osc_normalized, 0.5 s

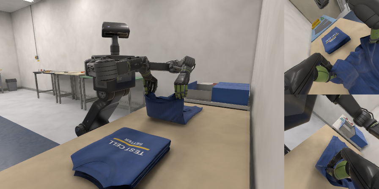R 287 10 997, -1 0 -100, 0 100 0, 0, tips 15 35 125, 21 48 125, 8 49 127, -13 47 122, -28 49 109. L 491 16 995, 0 1 -100, 0 100 1, 0, tips 15 -37 126, 21 -53 126, 3 -52 126, -13 -47 122, -27 -49 109. Base. Camera 814 -888 1202, -53 82 -21, 84 54 0

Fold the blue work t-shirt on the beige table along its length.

[0.000, -0.022, 0.000, 0.005, 0.000, 0.000, 1.00, 0.000, 0.000, 0.000, 0.000, 0.000, 0.000, 0.000, 0.000, 0.000, 0.000, 0.000, 0.000, 0.000, 0.000, 0.000, 0.003, -0.029, 0.000, -0.006, -0.002, 0.000, 1.00, 0.000, 0.000, 0.000, 0.000, 0.000, 0.000, 0.000, 0.000, 0.000, 0.000, 0.000, 0.000, 0.000, 0.000, 0.000, 0.000, 0.121, -0.001]
